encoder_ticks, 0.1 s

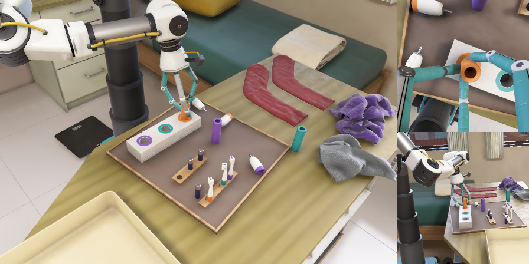R joints 41 35 -73 113 -140 84 -10, 374 -24 72, 18 9 -98, -13 -98 -11, 17, tips 0 -9 197, 27 2 201, -7 6 197. Torso joints 534. Camera 961 -552 690, -52 53 -67, 69 73 4
2513,2445,1213,3332,461,3002,1931,17,0,-9,197,27,2,201,-7,6,197,534

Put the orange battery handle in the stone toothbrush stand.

2514,2448,1215,3327,463,2997,1925,19,0,-9,197,28,3,201,-8,7,197,534
